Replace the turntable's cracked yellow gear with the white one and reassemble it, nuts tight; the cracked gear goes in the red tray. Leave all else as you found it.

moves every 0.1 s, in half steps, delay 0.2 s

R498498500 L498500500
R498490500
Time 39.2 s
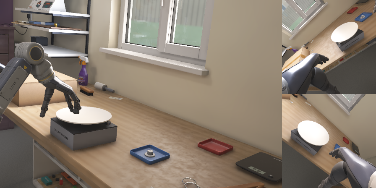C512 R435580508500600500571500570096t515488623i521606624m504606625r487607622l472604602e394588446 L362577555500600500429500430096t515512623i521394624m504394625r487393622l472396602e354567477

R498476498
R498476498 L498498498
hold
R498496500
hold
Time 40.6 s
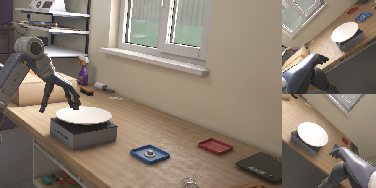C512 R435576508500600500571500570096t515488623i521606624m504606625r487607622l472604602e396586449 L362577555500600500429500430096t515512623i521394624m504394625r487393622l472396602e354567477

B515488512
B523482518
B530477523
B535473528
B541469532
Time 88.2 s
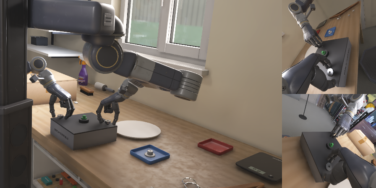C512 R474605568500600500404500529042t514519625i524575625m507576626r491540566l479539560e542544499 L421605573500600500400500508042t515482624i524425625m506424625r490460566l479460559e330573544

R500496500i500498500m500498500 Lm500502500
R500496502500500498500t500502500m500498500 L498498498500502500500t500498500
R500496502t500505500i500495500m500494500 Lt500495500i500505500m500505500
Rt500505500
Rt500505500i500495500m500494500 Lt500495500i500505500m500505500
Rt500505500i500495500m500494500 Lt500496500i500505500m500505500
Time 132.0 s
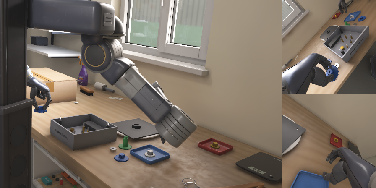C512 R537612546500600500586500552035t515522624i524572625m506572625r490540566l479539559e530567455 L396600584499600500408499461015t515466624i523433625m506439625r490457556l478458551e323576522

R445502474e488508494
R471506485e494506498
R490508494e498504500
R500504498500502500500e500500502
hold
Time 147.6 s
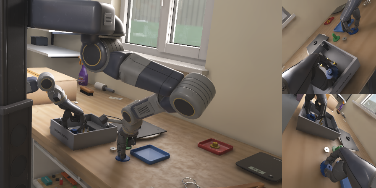C512 R494623525500600500484500599011t515532623i524555625m506562624r490540563l479539556e537539440 L439615559500600500408500461033t515477624i523428625m506429625r490460566l479461559e342586533

R492476504l500500498 L498478498t499508502i500499501m500497502r500500502l500500502
R482456509t502510497i498493498m499495498r500501497l500501498 L498456504t499513503r500500502l500500502
R461446522t501510497m499493497l500501498e519504537 L487444528500504500500t499513502
R442442538r500501498l500501498e520536561 L472444553500506500500t500504500r500500501l500500501
R430446547r500501498e515566583 L463458573500506500500
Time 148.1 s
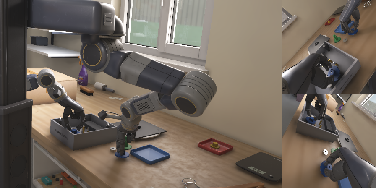C512 R492618527500600500484500599008t515533624i524551624m506562625r490540559l479540553e538538441 L439610559500600500408500461027t515473624i523431625m506431625r490460565l479461559e344587534

R424454549t501510497m500493498l500501499 L457478582500506500500
R422460551 L455492586500508500500
R422466551t501511497r499502499 L455502586502506500500
R420472551t501512497i499495499m500492497 L457512584502506500500
R418480551e445566632 L457522582500506500500
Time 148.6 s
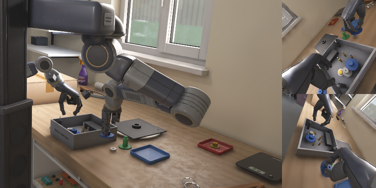C512 R473605540500600500484500599008t515533624i523551624m506561625r490541556l478542551e540555465 L430601579500600500406500467032t515477624i523430626m506430626r490460566l479461560e339580544

R418496551500500500500t501513496i499494498m500491496e437552618 L459536578500506500500
R424514547e438540594 L465546571502506500500
R449530530t501515495i498494498m500490496 L476550549502504500500
R475538513t501516495i498494498m500489496 L487546524502504500500
R494528502 L496530506
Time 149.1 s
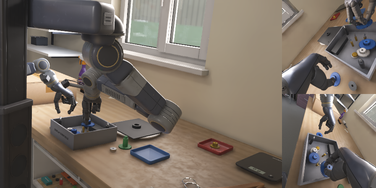C512 R452602554500600499485501599007t515534624i524550625m506561625r490543556l478542551e526573498 L418609602500600500404500472032t515477624i523430626m506430626r490460566l479461560e336576548

R500510498 L500512500
R500502498m499489495 L500502498500500500500
L500500498
hold
hold
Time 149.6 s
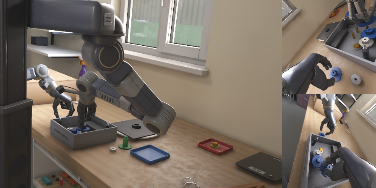C512 R449608556500600500484500599006t515534624i523550625m506561625r490543556l478542551e523575499 L417616605500600500403500474032t515477624i523430626m506430626r490460566l479461560e337577547

hold
hold
hold
R502500498 L502498496
hold
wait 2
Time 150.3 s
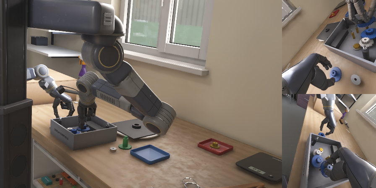C512 R449608556500600500484500599006t515534624i523550625m506561625r490543556l478542551e523575499 L417616605500600500403500474032t515477624i523430626m506430626r490460566l479461560e337577547

R498498496 L500500500
R494500496 L504504500
R490500494 L506506500
R494502496 L504508498
L500508498
R500504498 L498506498
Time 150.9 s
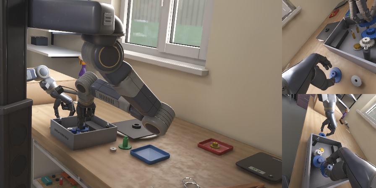C512 R447608555500600500484500599006t515534624i523550625m506561625r490543556l478542551e523575499 L418618606500600500403500474032t515477624i523430626m506430626r490460566l479461560e338577547

R500508498 L500506498
R500508498 L500508498
R500508498t500515495i499495498m500488494 L500508498
R500508498 L500506498
R502510498 L500506498
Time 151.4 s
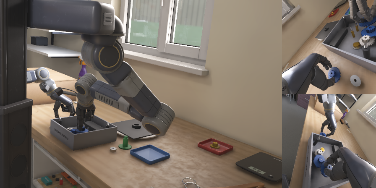C512 R447610555500600500484500599006t515534624i523550625m506561625r490543556l478542551e523576499 L418620605500600500403500474032t515477624i523430626m506430626r490460566l479461560e338578547

R500510498 L500506498
R500508498 L500508498
R500508498 L500508498
R500506498 L500506498
R500504498
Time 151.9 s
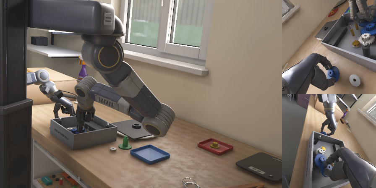C512 R447613556500600500484500599006t515534624i524549625m507561625r490543556l478542551e523576498 L418622605500600500403500474032t515477624i523430626m506430626r490460566l479461560e339579546

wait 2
Lm501500499
Ri498496498 Lt500499500i500502499m501501499
Rt500507498i499498499m499494498 Lt500495500i500506500m500505500
Rt500499500i501500500m500500501 Li500505500
Rt500499500i501501500m500502500 Li500504500m500504500
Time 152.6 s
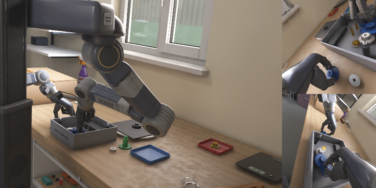C512 R447613556500600500484500599006t515533624i524549625m507561625r490543556l478542551e523576497 L418623605500600500403500474031t515477624i523431625m507430625r490460566l479461560e339579546

Rt500498500i500503500m501503500 Lt500496500i500505500m500505500
Rt500497500i500504500m500504499 Lt500496500i500505500m500505500
Rt500491500i501514501m500509500r500498502l500499502 Lt500496500i500505500m500505500
Rt500488500i500522500m500510500r500499504 Lt500501500i500501500m500505500
Rt500489500i500518500r501497505l501498506 Lt500501500m500505500
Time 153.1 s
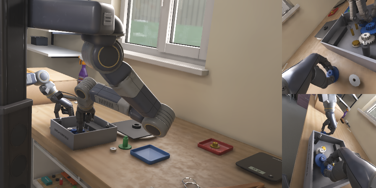C512 R447613555500600500484500599012t515531624i524552625m507564625r490543556l478542551e523576497 L418623605500600500403500474018t515471624i523438626m506438625r490460566l479461560e339579546

Rt500494500i498511499r500499506l501499503 Lt500499500i500501500m500501500
Rt500502500i499501500m499500500l501498503 Lt500491498i500504499m500501499r500500499l500500499
Rt500504500i500498501r500501503l501499503 Lt501484496i499507498m500504498r500500497l501500497
Rt500504500i500497501m500498500r500500502 Lt502482494i499508497m499507496
Rr500500502 Lt502484495m499508496r500500497l501499497
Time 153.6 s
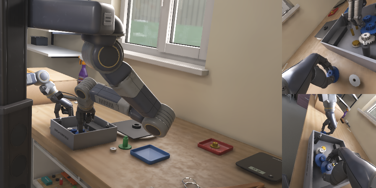C512 R448614555500600500484500599039t515519624i523573625m507574625r490540563l478540556e523576497 L418623605500600500403500474014t515470624i524441626m506441626r490460566l479461560e339579546

Ri500499500m500499500l500500501 Lt502484495i498509497m499509496r500500497l501500497
R502484498r500500501l500500501 L500484498i498509497l500500498
R504462496t500503500i500498500m500499500 L502458496r500500497l500500498
R528454497500496500500t500501500i500499500 L511432486e489478522
R564460497500494500500i500501500m500499500 L523416473t501484495m500507497r500500497l500499498
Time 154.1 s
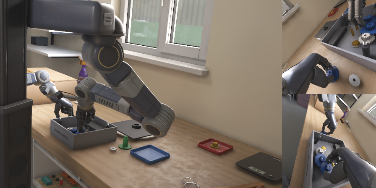C512 R448612556500600500484500599033t515523624i524571626m506572625r490540566l479539559e523576497 L418622605500600500403500474011t515468624i524441625m505443625r491460561l479461555e339579546

R590472496500494500500t500499500i500501500 L540420454
R598484494500492500500e567434421 L554434438
R600496494500492500500e560428412 L563454428r499499499l500499499
R602506496500492500500 L565472423
R600514496500492500500 L567486421
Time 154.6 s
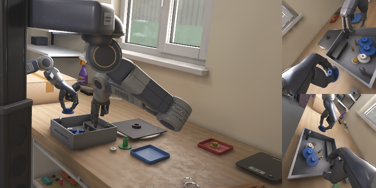C512 R465603555500600500479500598032t515524624i524570626m506571625r490540566l479539559e536564486 L426602596500600501403500474011t515468624i524441625m505443625r491460558l479460553e339575552

R596522496500492500500 L569496421r500498499l500499499
R580530497500494500500 L569508421e545512516
R556536498500496500500 L567516423
R530530499500496500500 L555524434
R510518498 L536532453
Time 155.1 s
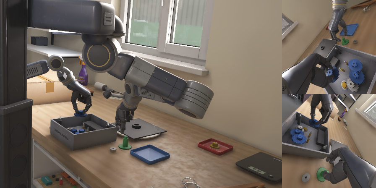C512 R492608554500600500472500596032t515523624i524570626m506571625r490540566l479539559e544547465 L445599575500600500403500474011t515468624i524441625m505443625r490458556l478458551e349577556

L519528475
L504516490
hold
R498500500 L498500500
hold
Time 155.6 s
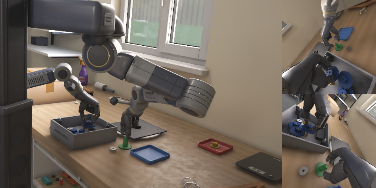C512 R496613554500600500471500596032t515523624i524570626m506571625r490540566l479539559e544546464 L454606564500600500403500474011t515468624i524441625m505443625r490458556l478458551e356581554

hold
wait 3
R496498500 L496500500
hold
hold
hold
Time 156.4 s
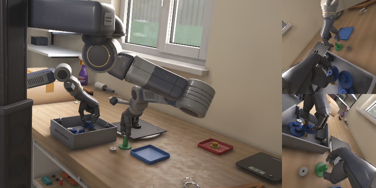C512 R495613554500600500471500596032t515523624i524570626m506571625r490540566l479539559e544547464 L454606564500600500403500474011t515468624i524441625m505443625r490458556l478458551e356581554

R498502498 L498500498
R498504500 L498500496t500484495i498510497r500499499
R498506500 L498500496
R498508500
R498508500 L498504498
R498506498 L498506498
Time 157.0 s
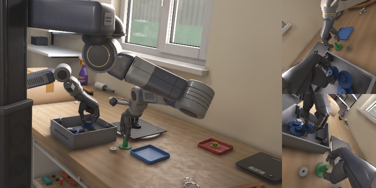C512 R495614554500600500471500596032t515523624i524570626m506571625r490540566l479539559e544547464 L454606564500600500403500474011t514468624i523442626m505443625r490457556l478458551e355582553

R498506498 L498508500
R498506498 L498508500
R498508500 L498510500
R498508500 L498508500
R498506500 L498508500
